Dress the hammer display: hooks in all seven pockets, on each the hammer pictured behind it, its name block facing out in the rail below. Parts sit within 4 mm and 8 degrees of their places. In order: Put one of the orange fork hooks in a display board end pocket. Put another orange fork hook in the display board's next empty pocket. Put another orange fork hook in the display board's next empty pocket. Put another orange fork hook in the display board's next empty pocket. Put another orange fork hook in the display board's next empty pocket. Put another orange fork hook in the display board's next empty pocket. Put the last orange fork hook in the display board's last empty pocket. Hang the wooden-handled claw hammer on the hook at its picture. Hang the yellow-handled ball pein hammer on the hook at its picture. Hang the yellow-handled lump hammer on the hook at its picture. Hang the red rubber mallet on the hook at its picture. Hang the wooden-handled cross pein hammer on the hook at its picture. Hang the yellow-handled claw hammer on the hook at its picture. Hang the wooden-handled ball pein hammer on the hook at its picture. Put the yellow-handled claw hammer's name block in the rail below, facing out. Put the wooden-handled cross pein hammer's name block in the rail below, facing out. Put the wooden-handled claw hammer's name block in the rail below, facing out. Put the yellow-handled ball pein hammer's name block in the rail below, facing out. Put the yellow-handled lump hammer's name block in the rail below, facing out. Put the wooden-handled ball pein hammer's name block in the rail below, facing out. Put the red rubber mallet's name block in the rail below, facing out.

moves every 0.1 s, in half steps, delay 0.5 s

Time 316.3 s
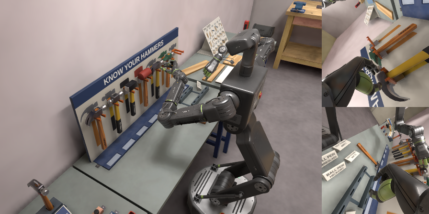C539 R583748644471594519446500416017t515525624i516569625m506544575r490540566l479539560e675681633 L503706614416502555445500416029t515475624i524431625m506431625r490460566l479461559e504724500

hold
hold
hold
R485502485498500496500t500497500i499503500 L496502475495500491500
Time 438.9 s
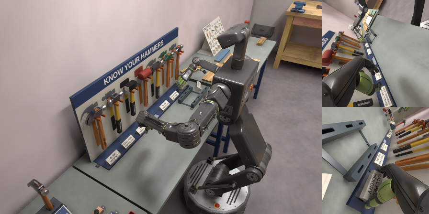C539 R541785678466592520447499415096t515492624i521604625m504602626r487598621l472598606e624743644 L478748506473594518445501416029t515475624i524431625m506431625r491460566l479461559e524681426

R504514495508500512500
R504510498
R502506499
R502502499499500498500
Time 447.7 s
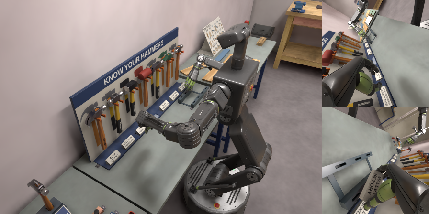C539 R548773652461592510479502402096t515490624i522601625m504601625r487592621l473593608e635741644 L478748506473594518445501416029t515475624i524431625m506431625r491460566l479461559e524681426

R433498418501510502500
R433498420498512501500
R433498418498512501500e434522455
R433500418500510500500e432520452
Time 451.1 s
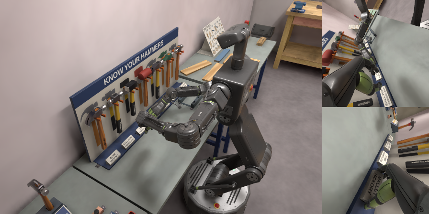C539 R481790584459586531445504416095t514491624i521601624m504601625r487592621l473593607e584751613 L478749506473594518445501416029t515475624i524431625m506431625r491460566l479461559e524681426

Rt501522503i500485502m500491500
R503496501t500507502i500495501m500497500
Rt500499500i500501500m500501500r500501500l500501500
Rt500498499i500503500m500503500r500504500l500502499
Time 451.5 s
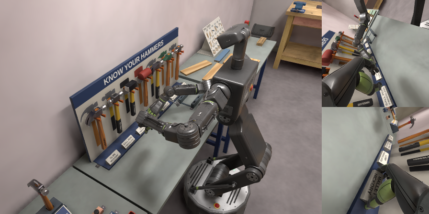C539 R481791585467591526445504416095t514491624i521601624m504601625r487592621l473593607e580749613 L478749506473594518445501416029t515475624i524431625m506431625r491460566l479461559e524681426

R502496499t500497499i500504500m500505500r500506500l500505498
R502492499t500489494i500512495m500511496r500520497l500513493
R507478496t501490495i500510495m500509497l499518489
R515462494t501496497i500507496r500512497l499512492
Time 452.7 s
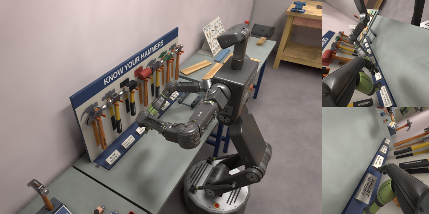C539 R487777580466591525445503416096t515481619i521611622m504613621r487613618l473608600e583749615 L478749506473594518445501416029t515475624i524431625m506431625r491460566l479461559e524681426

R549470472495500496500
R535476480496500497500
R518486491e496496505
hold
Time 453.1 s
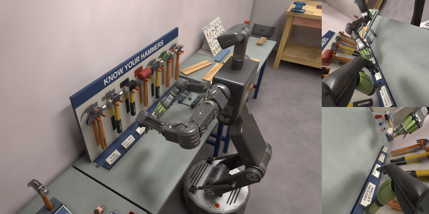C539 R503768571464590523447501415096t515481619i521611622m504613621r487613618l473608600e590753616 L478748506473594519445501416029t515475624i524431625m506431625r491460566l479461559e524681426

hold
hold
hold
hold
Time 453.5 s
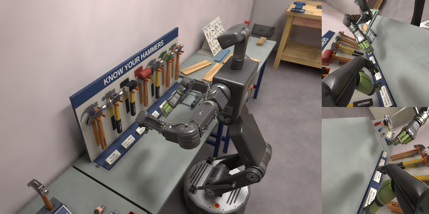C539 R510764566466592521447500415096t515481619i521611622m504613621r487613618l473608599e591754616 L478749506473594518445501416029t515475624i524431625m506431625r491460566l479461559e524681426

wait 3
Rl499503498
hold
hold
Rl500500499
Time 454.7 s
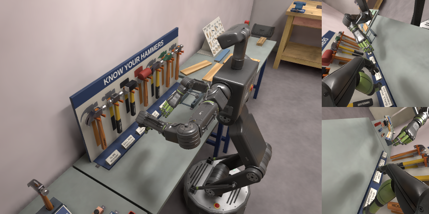C539 R510764566466592521447500415096t515481619i521611622m504613621r487613618l472611598e591754616 L478749506473594518445501416029t515475624i524431625m506431625r491460566l479461559e524681426

hold
hold
hold
hold
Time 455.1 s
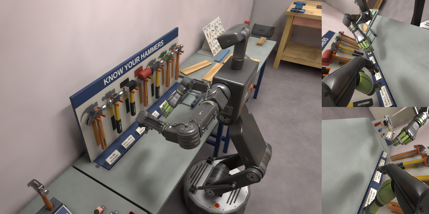C539 R510764566466592521447500415096t515481619i521611622m504613621r487613618l472610598e591754616 L478749506473594518445501416029t515475624i524431625m506431625r491460566l479461559e524681426

done
